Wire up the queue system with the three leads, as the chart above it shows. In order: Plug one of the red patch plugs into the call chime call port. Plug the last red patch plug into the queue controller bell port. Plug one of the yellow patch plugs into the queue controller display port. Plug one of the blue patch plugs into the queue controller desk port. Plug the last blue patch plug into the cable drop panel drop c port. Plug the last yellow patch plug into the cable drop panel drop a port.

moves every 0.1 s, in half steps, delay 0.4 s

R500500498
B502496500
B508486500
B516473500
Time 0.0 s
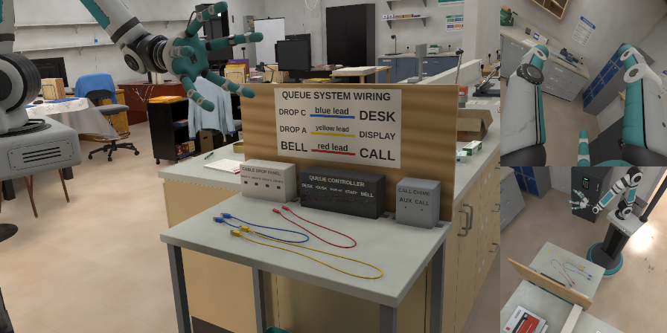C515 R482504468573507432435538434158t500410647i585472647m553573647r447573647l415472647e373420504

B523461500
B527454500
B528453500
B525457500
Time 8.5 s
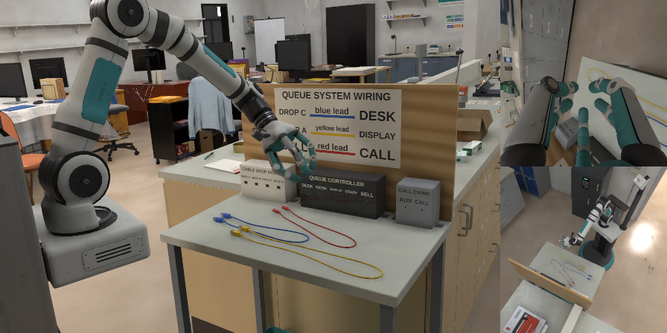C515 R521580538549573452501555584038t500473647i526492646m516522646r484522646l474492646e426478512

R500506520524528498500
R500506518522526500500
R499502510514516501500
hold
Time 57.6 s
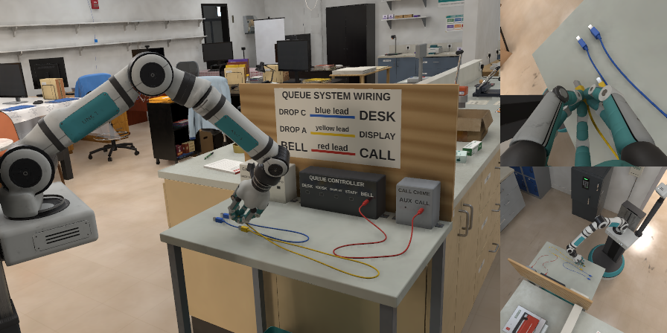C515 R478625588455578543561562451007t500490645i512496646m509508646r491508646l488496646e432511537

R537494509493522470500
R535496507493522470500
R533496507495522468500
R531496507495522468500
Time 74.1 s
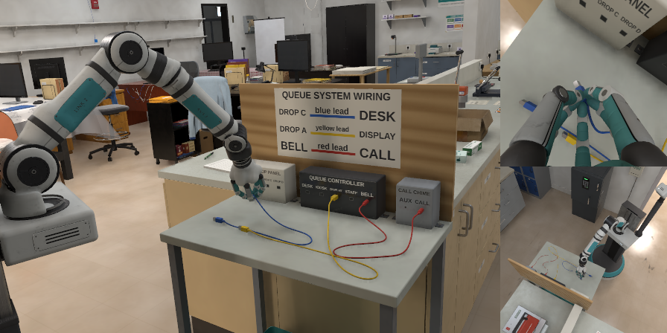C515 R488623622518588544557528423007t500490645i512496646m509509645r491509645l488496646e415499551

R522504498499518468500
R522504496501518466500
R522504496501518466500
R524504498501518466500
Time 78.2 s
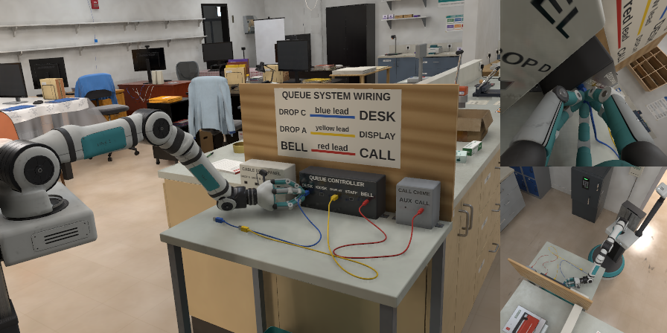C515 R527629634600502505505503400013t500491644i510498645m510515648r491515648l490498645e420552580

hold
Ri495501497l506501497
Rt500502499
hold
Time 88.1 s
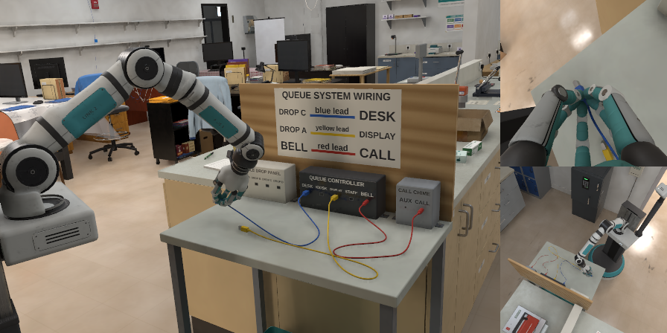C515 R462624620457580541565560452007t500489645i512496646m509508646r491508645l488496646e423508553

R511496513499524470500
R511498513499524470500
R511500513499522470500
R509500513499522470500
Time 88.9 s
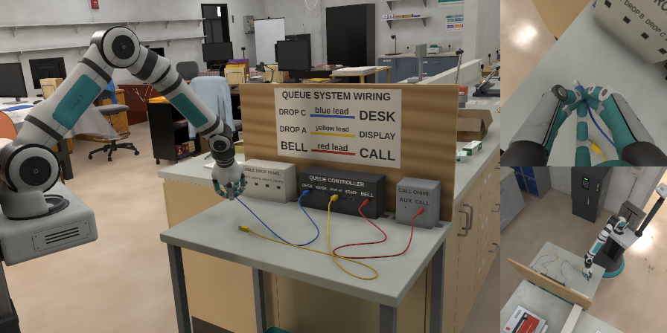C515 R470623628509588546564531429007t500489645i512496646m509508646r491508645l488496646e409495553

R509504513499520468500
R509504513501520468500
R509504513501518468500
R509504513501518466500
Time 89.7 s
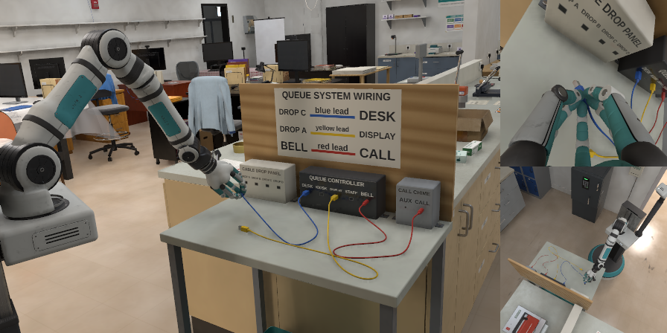C515 R477624635560572535547504412007t500489645i512496646m509508646r491508645l488496646e401497565

R511506515505516465500
R511506515507516467500
R512508517509516467500
R516508517509516467500
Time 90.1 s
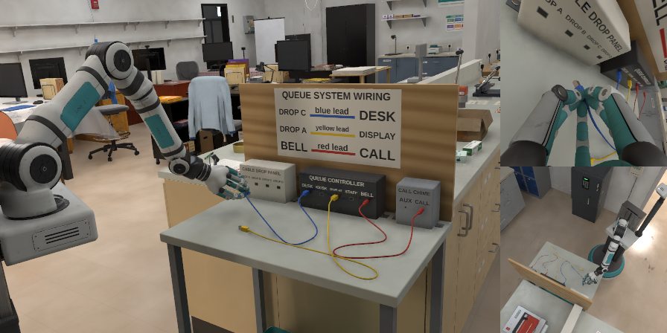C515 R480625638580553527535495406007t500489645i512495646m509508646r491508645l488496646e399506574

R516508519509514469500
R516508521511512471500
R518508522514510475500
R520508522512508481500
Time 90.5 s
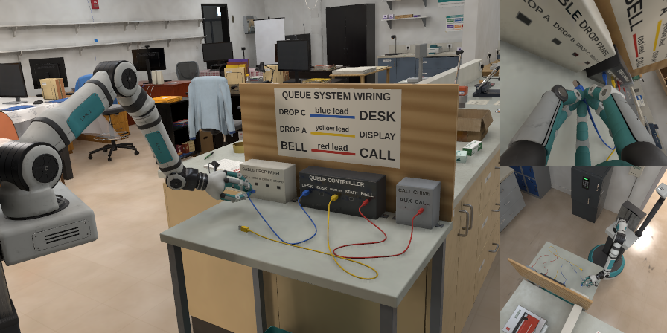C515 R483626642594530518521493403007t500489645i512495646m509508646r491508645l488496646e399519584

R518508522511504487500
R516508519507502493500
R509504509504500498500
hold
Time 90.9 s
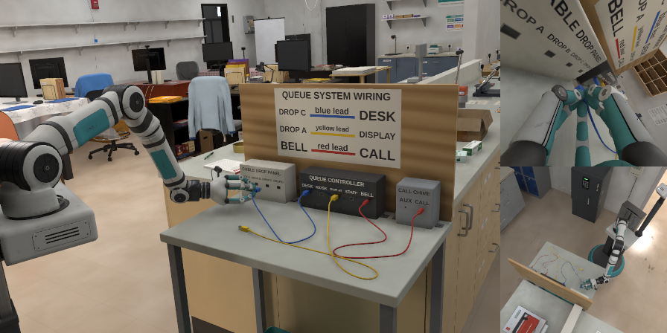C515 R488628647599506509510498400007t500489645i512495646m509508646r491508645l488496646e400540591

hold
R500496498
hold
hold
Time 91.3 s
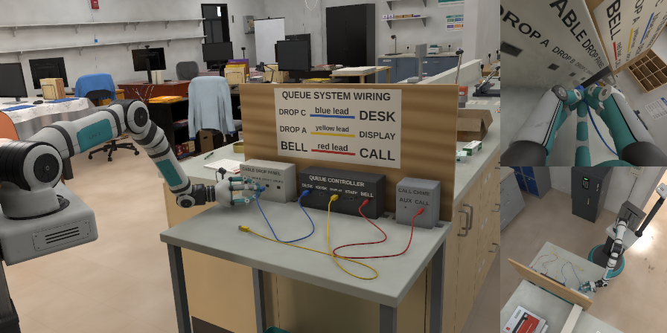C515 R491629651600502508508502400007t500489645i512495646m509508646r491508645l488496646e401546592

R500496498
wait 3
R502496502504502500500
R505496508506504497500
R505498510
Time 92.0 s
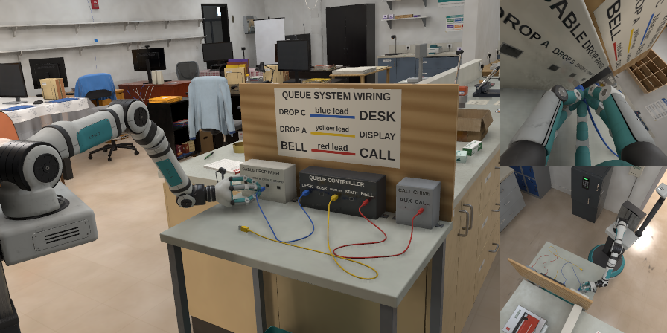C515 R491629651600502508508502400007t500489645i512495646m509508646r491508645l488496646e401545592

R507498507
R507496507
R505498506
R503498508
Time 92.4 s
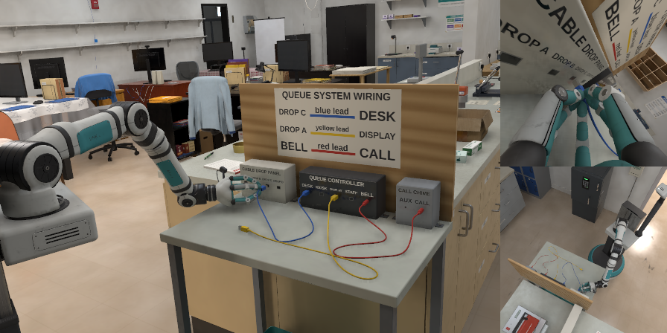C515 R492629653600500506506505400007t500489645i512495646m509508646r491508645l488496646e401548593

R503496510
R505496512
R507496515m491492493
R505498516
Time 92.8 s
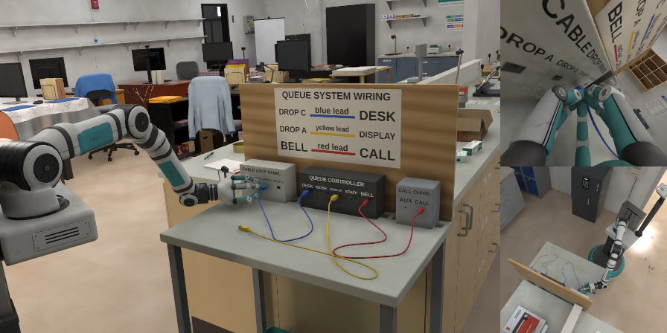C515 R493629654600500506506505400007t500490644i512496646m509508646r491508645l488496646e401549593

R506496518t500502499i492502496m493494495r506494496l508502496
R508496519t500501500i494501497m494494496r506495496l506501497
R510496519t500500501
R507496513t500501500
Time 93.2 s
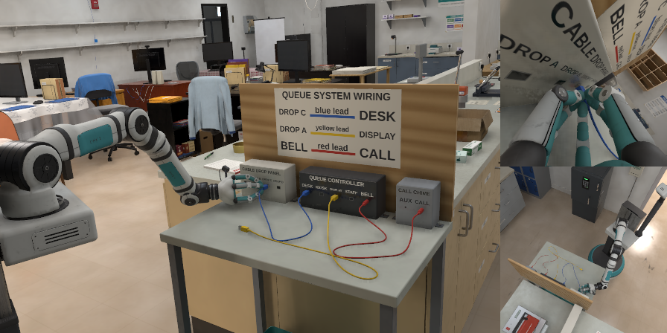C515 R493629656600500505505505400008t500491644i511498645m509510646r491510646l489498645e400552593

R507494509t500500499
R506494499t500500499m493490494
R505496489
R503496486t500498501i498499499m495494496r504494497l502499499
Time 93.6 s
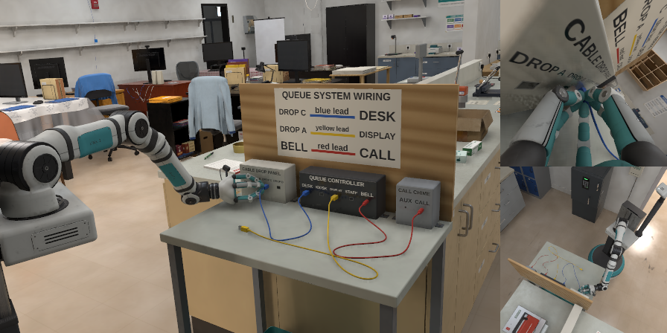C515 R494629658600500505505504400012t500491644i510499645m510514648r491514647l490498645e400554593

R499496486t500499501m495495497
R499496488l502500499
Ri498501499
Rt500503499i495502497m494496497r505496497l506502497
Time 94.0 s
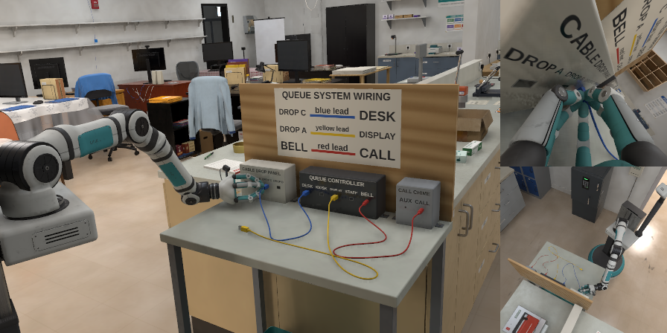C515 R494629657600500506506505400010t500490644i510497645m510511647r491511646l490498645e401553593

hold
Rt500502499m495497497r505497497
Rt500497500i499500499m498502499r502502499l501500499
Rt500489502i508497501m504509501r497509501l492498501
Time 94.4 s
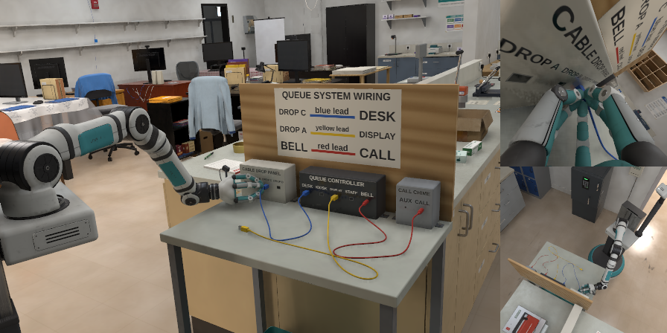C515 R494629656600500507507505400006t500489645i511497645m508507645r492508645l489496645e401551593

Rt500484501i514495501m507514501r493514501l486496501
Rt500486501i514496501m508515502r492514502l485496501
Ri510497501m506511501r493513502l490497501
Rm503505501r496507502
Rr499502501
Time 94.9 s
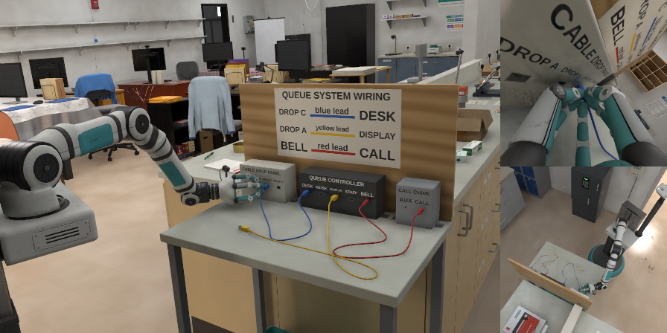C515 R494629656600500507507505400019t500481646i516495645m511513645r490512645l484495646e401551593

R498500498t500499501r500499500l497499501
R496500498m500499500
R492500497l496499501
R486498495r501499500
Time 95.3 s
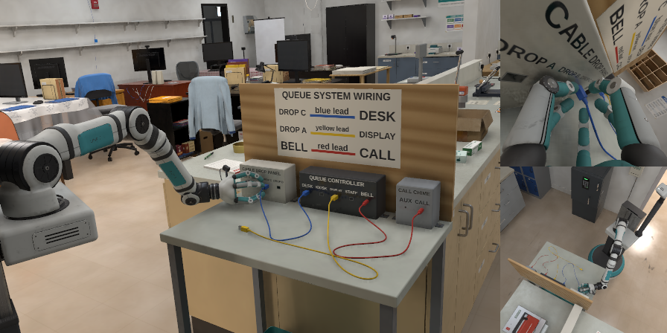C515 R494628656600500506506505400040t500473646i526492646m516523647r483524647l476492646e401551593

R479498492
R469496489
R461492488l497500500
R455486488l497500500
R452480484l500500499
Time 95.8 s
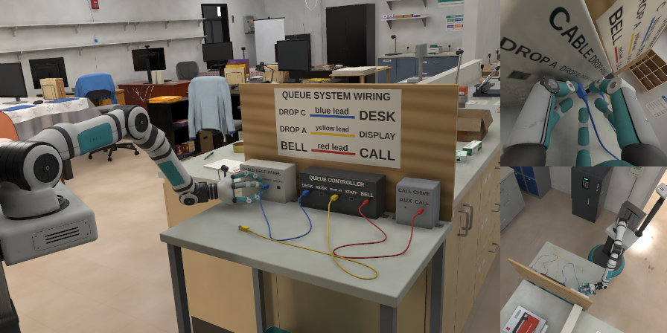C515 R492628656600500507507505400039t500472647i526492646m516522647r484522647l475491647e400550593

R462470475495498507500l502500500
R475466466489494515500
R486470461488490521500
R494478458486488525500
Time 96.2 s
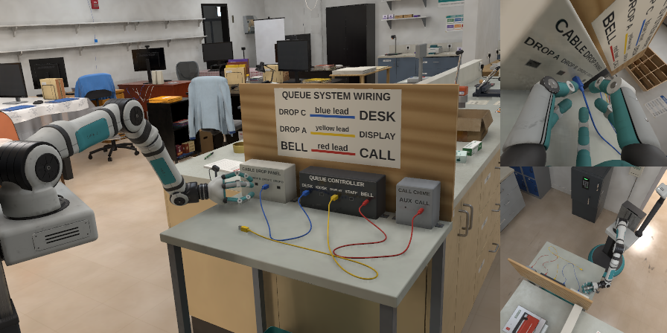C515 R483627654600500507507505400039t500472647i526492646m516522647r484522647l472491647e397545594

R498484460487488529500
R501486464491486533500
R501488466493486533500
R501488466493486533500
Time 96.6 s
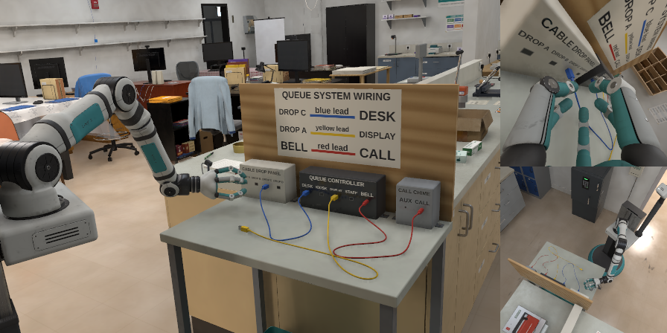C515 R478621647598513513513498401039t500472647i526492646m516522647r484522647l474491647e394529591

R503490468495486535500
R505490469497486534500
R505490469497486532500
R503490470497484532500
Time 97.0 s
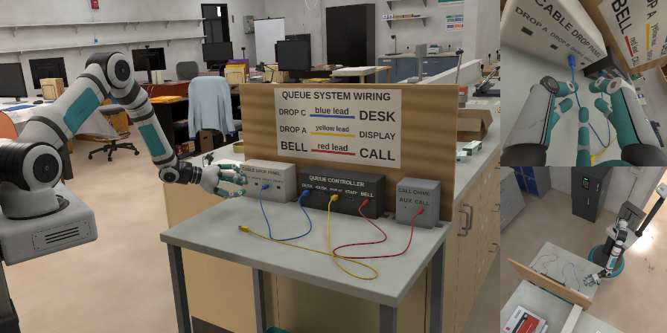C515 R478619639589540522526495404039t500472647i526492646m516522647r484522647l474491647e396508578

R503492470499484534500
R505494469499484534500
R507494471501482532500
R507494471501482532500
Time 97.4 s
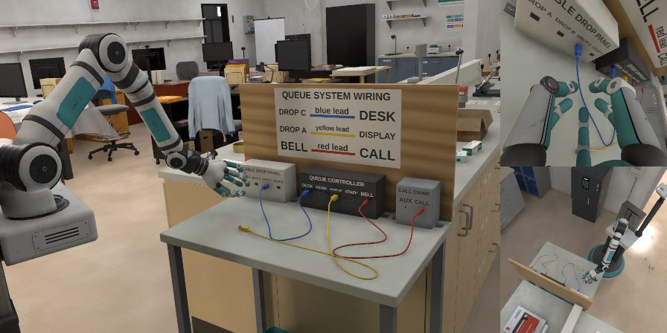C515 R478618633573561530537501407039t500472647i526492646m516522647r484522647l474491647e398497566

R505496469499482532500
R505496469501482530500
R505498469503482530500
R507498471503480530500
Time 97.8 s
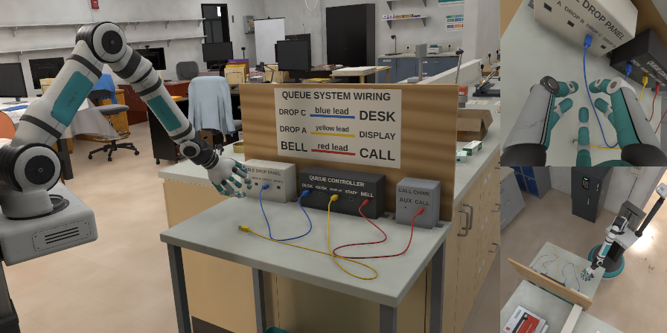C515 R479618628555575537546510412039t500472647i526492646m516522647r484522647l474491647e400492558

R507498469501478530500
R507500469501478530500
R507500469503480530500
R507500469503478530500
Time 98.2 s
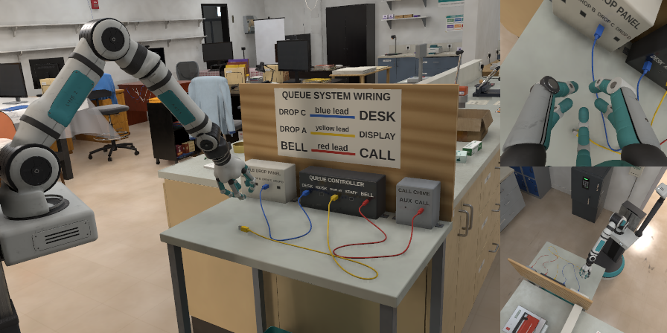C515 R479618621528585544556523420039t500472647i526492646m516522647r484522647l474491647e406491550

R507502467503476530500
R509502467503478528500
R509504467503478528500
R507506465503476528500
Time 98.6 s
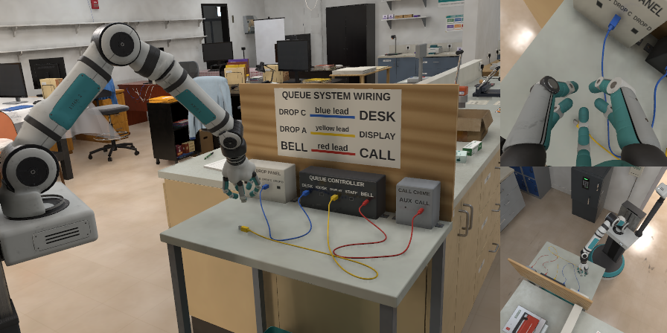C515 R480618615500588547561537430039t500472647i526492646m516522647r484522647l474491647e414495546

R509510461502476526500
R510512459502478526500
R508520457502484524500
R508528457502490520500
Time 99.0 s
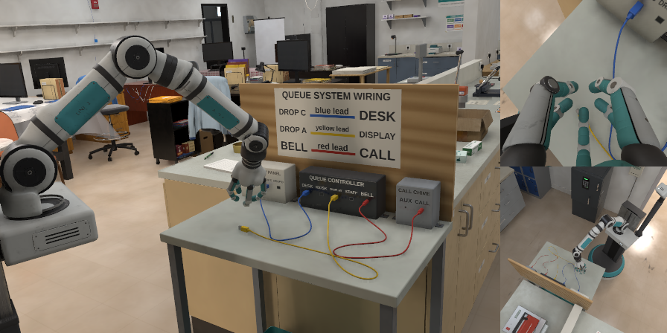C515 R481619609477585547563550440039t500472647i526492646m516522647r484522647l474491647e422502544

R505530467499496512500
R502528482499500506500
R499518494
hold
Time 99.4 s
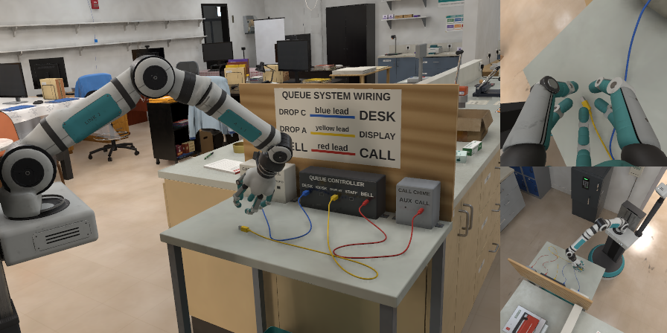C515 R483623600455578543560562450039t500472647i526492646m516522647r484522647l474491647e432514543

hold
hold
hold
hold
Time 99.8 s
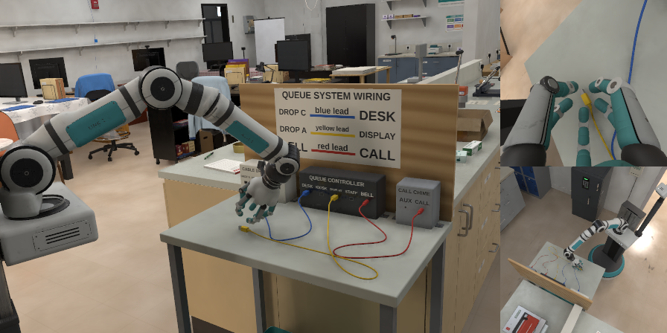C515 R484628597451576543558565450039t500472647i526492646m516522647r484522647l474491647e436521541

R498498498
hold
R498500498
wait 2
R493512493
R489526489
R489532489498498500500
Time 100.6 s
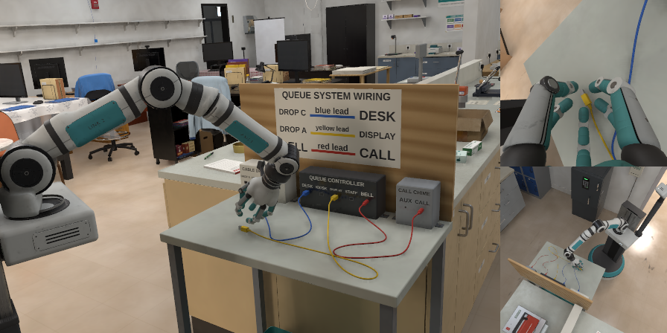C515 R483628597451576543558565450039t500472647i526492646m516522647r484522647l474491647e436521541

R493530493
R496526496
R496520496t500502500i499500500m499499500r501498500l502501500
R498512498t500506500i495501500m497496500r503495500l505502500
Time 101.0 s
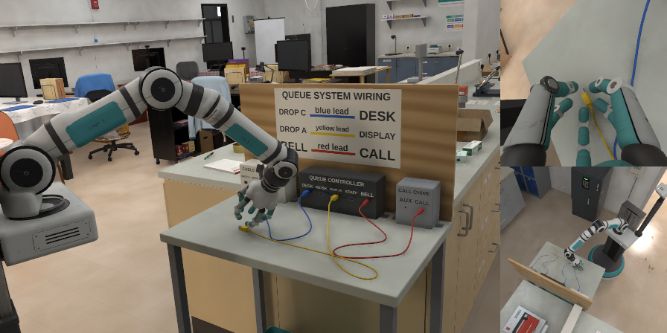C515 R482632595451576542558565450039t500472647i526492646m516522647r484522647l474491647e437522541

R498510498t500509500i492502500m495494500r505494500l509503500
R498510500t500511500i490503500m493493501r506493501l511504500
R496510500t500509500i489504500m493493501r506494501l511504500
R496508500i495502500m497499501r503498501l506502499
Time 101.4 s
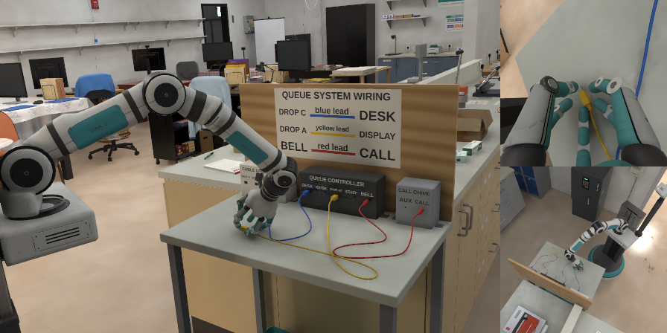C515 R481638595451577541558564450035t500473647i526492646m516520646r485520646l475492647e438525542

R496508498t500504499i495502499m501504500r500504500l505501499
Rt500504498i495502497m496499498r505498498l506502497
Rt500507496i491503495m493495496r507495496l510504494
Rt500509495i488504493m490492495r510492494l513505492
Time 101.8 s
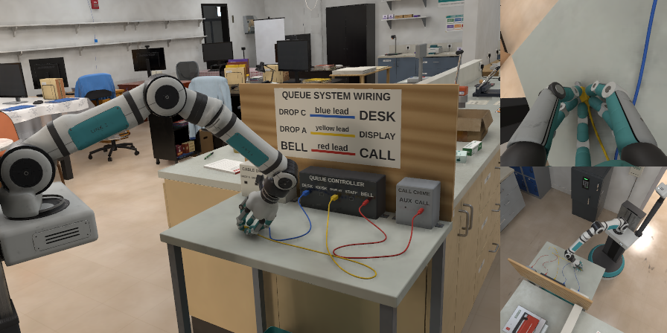C515 R482639595451577541558564450014t500484647i517494647m510511646r490510646l484495648e438526542

Rl513505492
Rt500507497i491504495m492494496r508494496l511505494
R496502500t500505498i494503496m494497497r506496497l508504496
R496496500
R494486501
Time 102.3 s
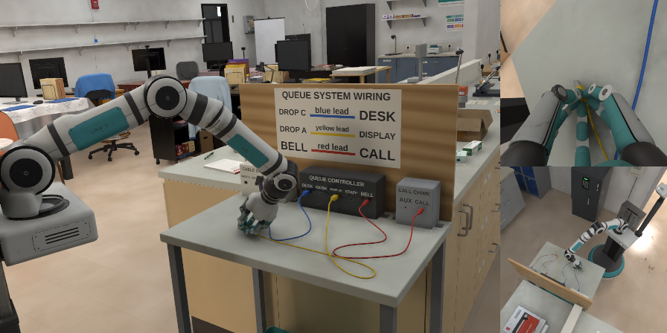C515 R482640595451577542558564450008t500488646i513495646m510508645r491508645l488495647e438526542

R496472500t500505497i492503495m492495496r507495496l510504494
R498460498t500506497i490503495m492493495r508493495l511504493
R498456498t500506496i489504494m491492494r509492494l512505492
R498458498t500507496r509492493l513505492
R500468498
R500480498t500506497
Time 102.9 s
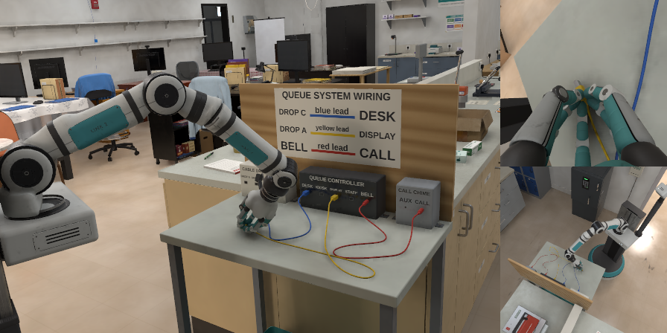C515 R481637595451577541558564450008t500489646i513496646m510508646r491508646l488496647e438524542

hold
R498496498
hold
hold
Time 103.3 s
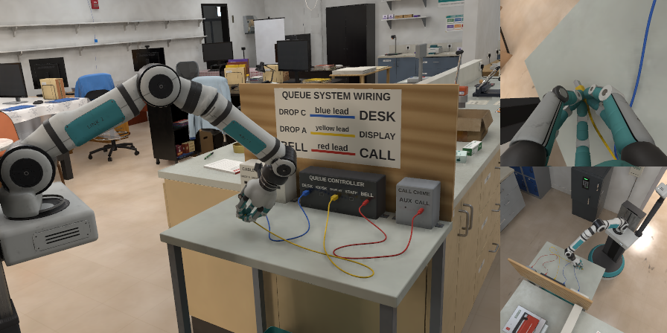C515 R481629595451577541558564450007t500490645i512496646m509508646r491508646l488496647e435519541

Rr509492494 B499501500
Rt500505497l512504493 B495507500
B488517500
B480528500
B475535500
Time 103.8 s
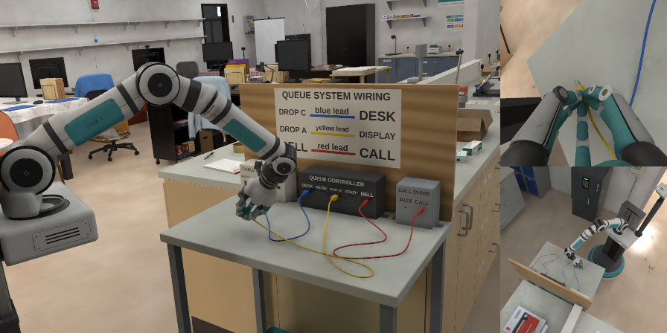C515 R481628595451577541558564450007t500490645i512496646m509508646r491508646l488496647e435518541

Rm491493494 B475535500
B479529500
B486519500
hold
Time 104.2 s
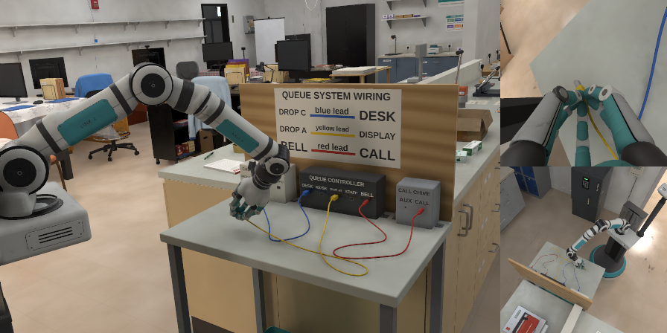C515 R471628598451577542558564450007t500490645i512496646m509508646r491508646l488496647e422518545

hold
hold
hold
hold
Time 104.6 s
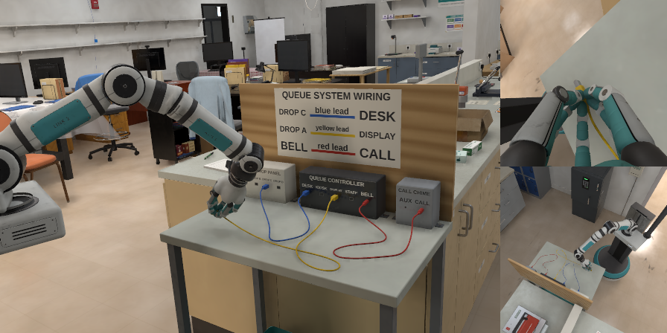C515 R458628604451577541558564450007t500490645i512496646m509508646r491508646l488496647e412519549

hold
hold
hold
R499482514501500494500
